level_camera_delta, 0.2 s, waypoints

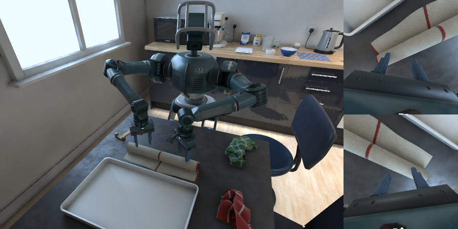R -141 633 730, 0 100 0, -95 0 -30, 56. L 56 633 647, -1 100 -1, -47 0 89, 56. Base. Camera 705, 0 54 84, 100 0 0

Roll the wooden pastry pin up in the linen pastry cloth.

R508500520500500500500 L508500519500500500500 B500500500
